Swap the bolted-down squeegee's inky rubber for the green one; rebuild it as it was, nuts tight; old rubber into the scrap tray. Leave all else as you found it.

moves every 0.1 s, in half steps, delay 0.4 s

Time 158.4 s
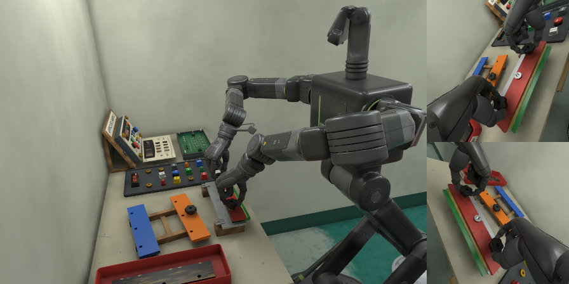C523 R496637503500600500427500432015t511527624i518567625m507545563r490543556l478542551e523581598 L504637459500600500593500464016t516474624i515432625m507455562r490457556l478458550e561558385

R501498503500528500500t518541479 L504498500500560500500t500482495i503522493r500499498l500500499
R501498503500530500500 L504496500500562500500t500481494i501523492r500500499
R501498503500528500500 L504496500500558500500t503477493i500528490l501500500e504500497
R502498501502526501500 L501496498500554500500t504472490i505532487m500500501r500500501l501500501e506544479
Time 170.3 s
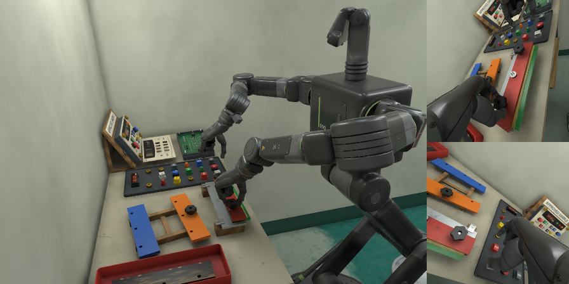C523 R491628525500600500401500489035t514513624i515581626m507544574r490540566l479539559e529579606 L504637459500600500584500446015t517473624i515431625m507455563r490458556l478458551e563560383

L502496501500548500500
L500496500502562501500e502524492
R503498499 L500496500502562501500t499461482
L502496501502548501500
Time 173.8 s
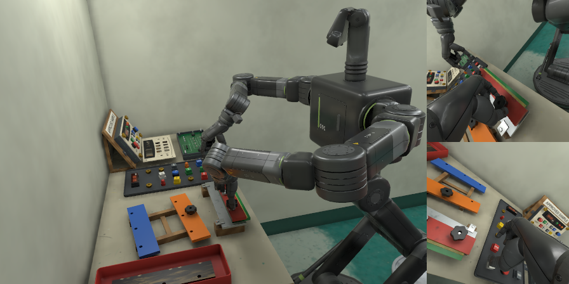C523 R491628525500600500401500490028t515517624i515576625m506544574r490540566l479539559e529579606 L504637459500600500486500401016t521474624i514430625m507455563r490458556l478458551e556576387

R480468546500492500500 L486452502498456499500t496509500i501494500m500502507r500501503l501502505
R472454566500488500500 L478456505498428499500t497504500i501499500m500501507r500501506l500500504e523450480
R468450573500486500500 L473472509500408500500t498500501m499500505l500501503e521436486
R473456563499488502500 L471486510502408501500m499499504r500501504l500500502e514430498
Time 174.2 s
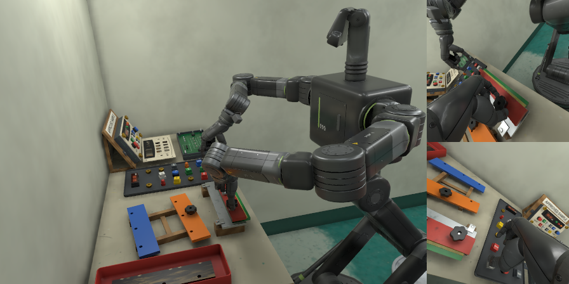C523 R491628525500600500400500491030t515516624i515577625m506544575r490540566l479539559e529579606 L504637459500600500484500401021t520477624i514426625m507456563r490458557l478459552e556577387

R479468547499490502500 L471494508502416501500r500500502e507420513
R485476530500492500500 L475498505500424500500r500500502l501500502
R492488516 L478500505500428500500
R497492505 L481498506500432500500l500500502e487452536
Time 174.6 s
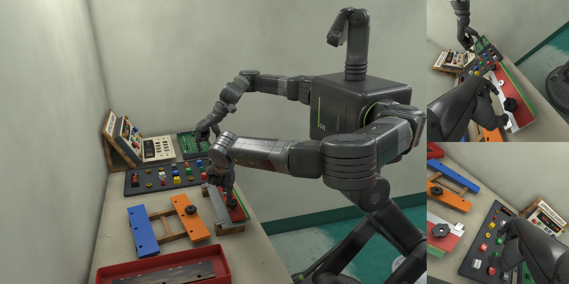C523 R486621536501600500401501484030t515516624i515578625m506544575r490540566l479539559e537576615 L500629460501600499526499403031t516486624i515421625m507457572r490460563l478460556e560568385

L481498506500432500500e483496521
L477498506500422500500e474538512
L469498505500408500500e462542528
R504498497 L463498506500396500500e451524554
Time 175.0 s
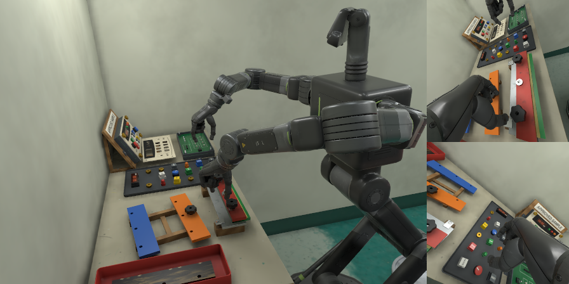C523 R482616544501600500402500479030t515516624i515578625m506544575r490540566l479539559e543575619 L494629461500600500571499430031t515485625i515422625m506456574r490460566l479461558e560552389

L462496510499390502500e443502583
L463496511499388502500e441498600
L463496511499388502500e442506612
L464498509498388499500e449512615
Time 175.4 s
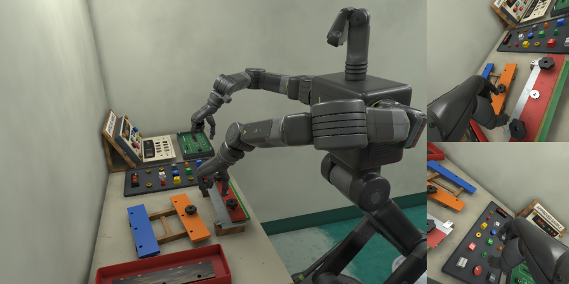C523 R482616544501600500402500479030t515516624i515578625m506544575r490540566l479539559e543575619 L490629463501600500597499474031t515485625i515422625m506456574r490460566l478460559e555555393

L465500507498390499500e454526620
L467500508498392499500
L468504511499396502500e466572613
L471514510499406502500e477590605
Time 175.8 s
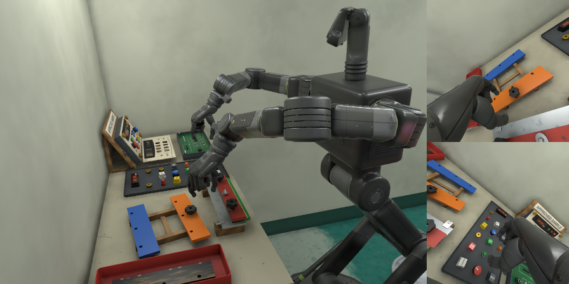C523 R482616544501600500402500479030t515516624i515578625m506544575r490540566l479539559e543575619 L481629465500600501585500553031t515485625i515422625m506456574r490460566l478460559e541557416

L476534504500422500500e486594600
L485536499500446500500e496566581
L496520498500472500500
L501502498
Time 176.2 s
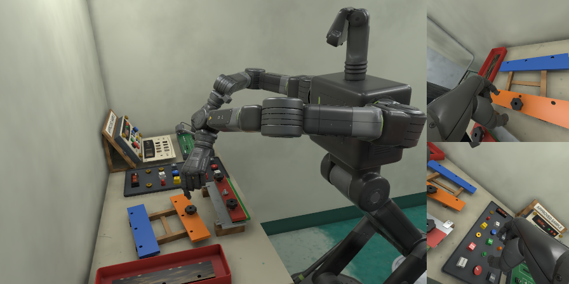C523 R482616544501600500402500479030t515516624i515578625m506544575r490540566l479539559e543575619 L474629467500600500537500593031t515485625i515422625m506456574r490460566l478460559e536564432

hold
hold
L503526499t500497500i500502501
L504550502t500493499i500506500m500500499e502542510
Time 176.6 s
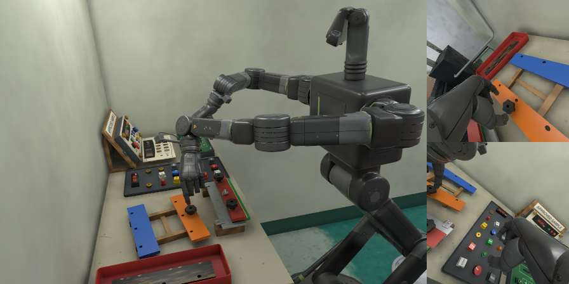C523 R482616544501600500402501479030t515516624i515578625m506544575r490540566l479539559e543575619 L471635468500600500498500600031t515485625i515422625m506456574r490460566l478460559e534577447

L504562502500498500500t500498500i500502500m501500500
L503552499t500492499i500508499r500500499
L504530497t500501500i500499500m500500501r499500500
Lt500502500
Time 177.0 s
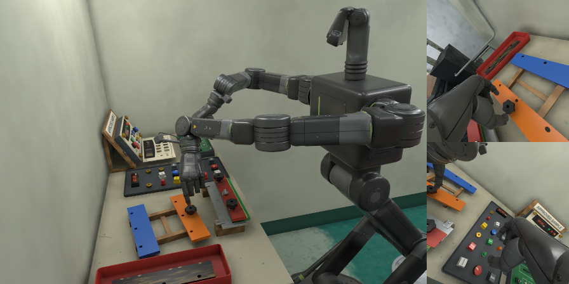C523 R482616544500600500402500479030t515516624i515578625m506544575r490540566l479539559e543575619 L471636468500600500497500600030t515485625i515422625m506456574r490460566l478460559e534578447

Lr500500501
Ll501501500
L501498498
hold
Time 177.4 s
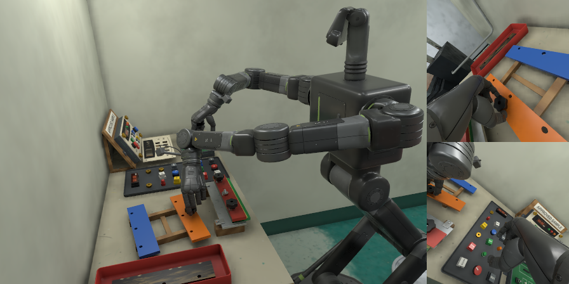C523 R482616544501600500402501479030t515516624i515578625m506544575r490540566l479539559e543575619 L471647468500600500496500600021t515478624i515428625m507457574r490460565l478460559e535585449

hold
hold
Lt500495500i500504500
hold
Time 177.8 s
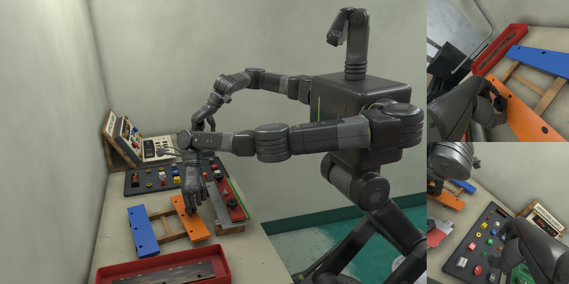C523 R482616544501600500402500479030t515516624i515578625m506544575r490540566l479539559e543575619 L471647468500600500496500600026t515482624i515425625m506457574r490460566l479461560e535586450

Lt500495500i500504500
Lt500496500i500504500
Lt500496500i500504500
Li500505500
Lt500496499i500505499m500500499r500500499
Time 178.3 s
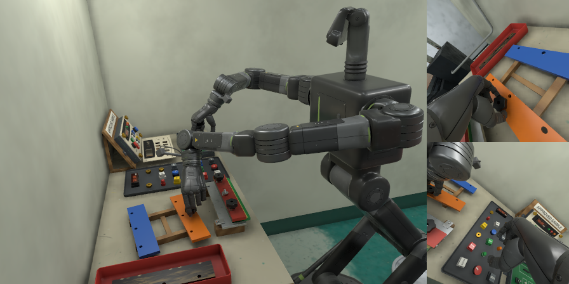C523 R482616544501600500402500479030t515516624i515578625m506544575r490540566l479539559e543575619 L471647468500600500496500600020t515478624i515428625m506457574r490460566l479461560e535586450

Lt501489497i501511497m500500497r500500497l500500498
Lt501483495i502516495l501500497
Lt501484496m500500497r500500497
Lt501483496i502516496m500500497r500500497l501499497
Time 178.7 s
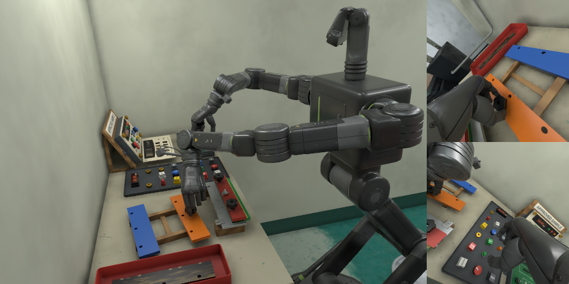C523 R482616544501600500402500479030t515516624i515578625m506544575r490540566l479539559e543575619 L471647468500600500496500600017t515476624i515430626m506457574r490460566l479461560e535586450

Lm500500497r500500497
Lm500500497r500500497l500500498
L503496499t501484496m500500497r500500497l500500498
L503480499
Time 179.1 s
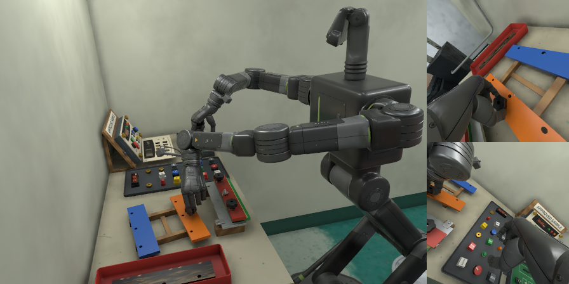C523 R482616544501600500402500479030t515516624i515578625m506544575r490540566l479539559e543575619 L471647468500600500496500600015t515475624i515432625m506456571r490460563l479461557e535586450

L503450499m500500497r500499498l500499498
L511428501500508500500
L523420507500518500500
L537436512500530500500i502517495m500499498r499499498l500499499
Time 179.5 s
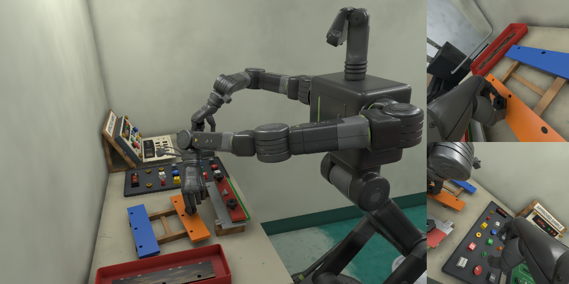C523 R482616544501600500402500479030t515516624i515578625m506544575r490540566l479539559e543575619 L471647468500600500496500600015t515474624i515431625m506456567r490460559l479460554e535586450

L544462515500536500500e501468445
L549486518500540500500
L550494520500540500500r500498499l500499499
L548496520500540500500e504482464
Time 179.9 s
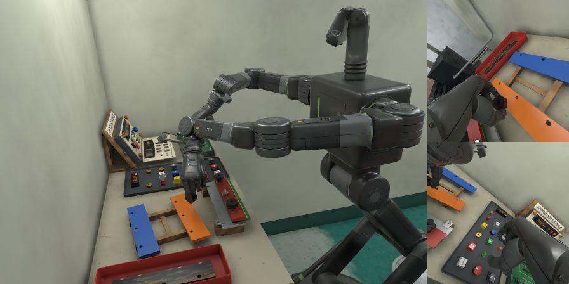C523 R482616544501600500402500479030t515516624i515578625m506544575r490540566l479539559e543575619 L473634469500600500504500600015t515474624i515431625m506456564r490459558l479460552e534579445

L548496520501540498500e506474465
L551498519501542498500e506468470
L551500519501542498500e506474474
L551498519500540500500e507484472
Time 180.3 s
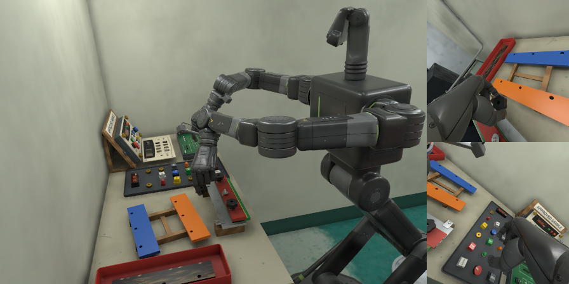C523 R482616544501600500402500479030t515516624i515578625m506544575r490540566l479539559e543575619 L482631473499600500530500595016t515474624i515431625m506455563r490458556l478458551e535575434

L548498520500540500500e506492474
L545502518500538500500e504494482
L536504513500530500500
L525508508501520498500
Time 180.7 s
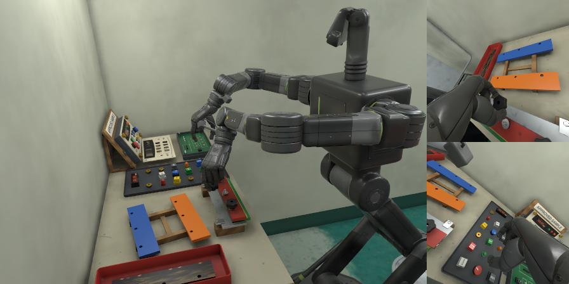C523 R482616544500600500402500479030t515516624i515578625m506544575r490540566l479539559e543575619 L491631477500600500555500583016t515474624i515431625m506455563r490457556l478458551e536569427

L513506504
hold
hold
hold
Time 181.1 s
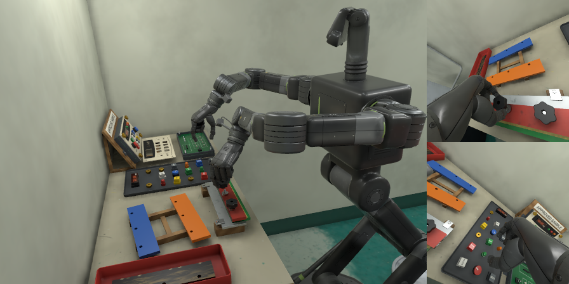C523 R482616544500600500402500479030t515516624i515578625m506544575r490540566l479539559e543575619 L499632481500600500573501569016t515474624i515431625m506455563r490457556l478458551e537568423

L503498499t500484496
L503500499
L503502499
L503506499
L503508499
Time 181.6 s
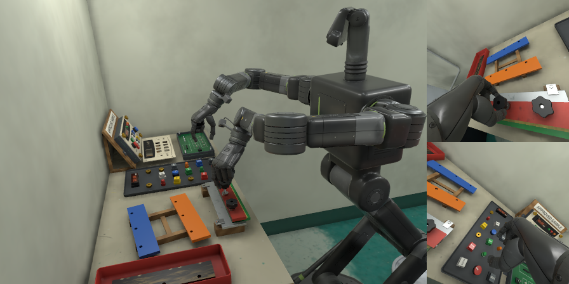C523 R482616544501600500402501479030t515516624i515578625m506544575r490540566l479539559e543575619 L500633481501600500574500567016t515474624i515431625m506455563r490457556l478458551e537568423

L503510499
hold
hold
hold
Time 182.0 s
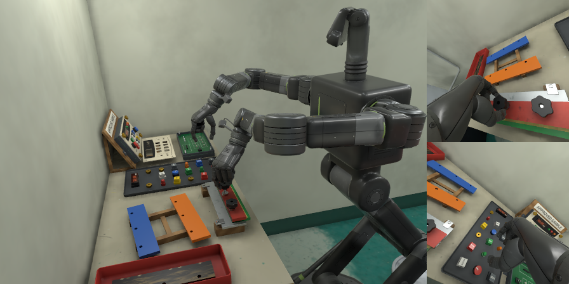C523 R482616544501600500402500479030t515516624i515578625m506544575r490540566l479539559e543575619 L500634481501600500574500567016t515474624i515431625m506455563r490457556l478458551e537569423

L501502498
L501506498499502502500
L503506499499514502500
L503502499502530501500
L503498499502552501500
